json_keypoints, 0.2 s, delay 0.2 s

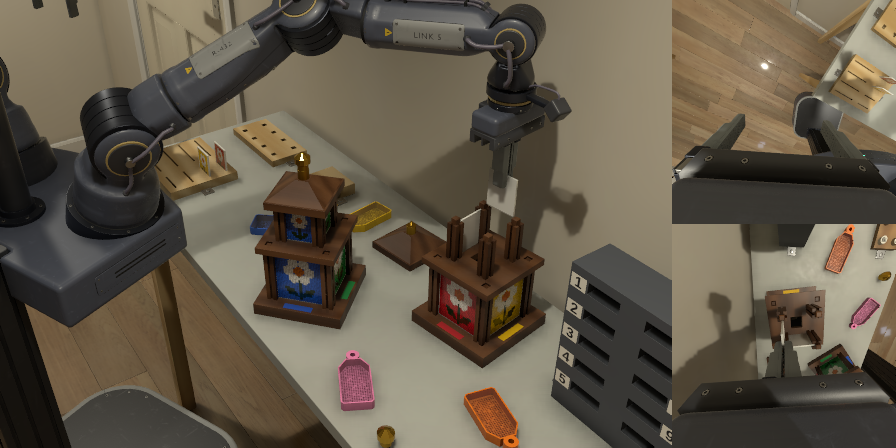R 343 -713 268, -1 0 -100, -97 26 1, 2. L 401 382 334, 0 0 -100, 0 -100 0, 110. Base. Camera -635 -1119 885, 67 49 -56, 57 -82 -4
{"right": {"points": [344.3, -713.2, 387.7, 354.0, -715.8, 267.7, 333.0, -710.1, 267.8]}, "left": {"points": [400.9, 381.7, 454.4, 400.6, 316.8, 334.4, 400.6, 446.8, 334.4]}, "base": [0.0, 0.0, 0.000]}

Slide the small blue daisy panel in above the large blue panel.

{"right": {"points": [344.3, -713.0, 376.5, 353.1, -715.3, 256.4, 333.8, -710.1, 256.6]}, "left": {"points": [400.9, 381.9, 454.4, 400.7, 316.9, 334.4, 400.6, 446.9, 334.3]}}
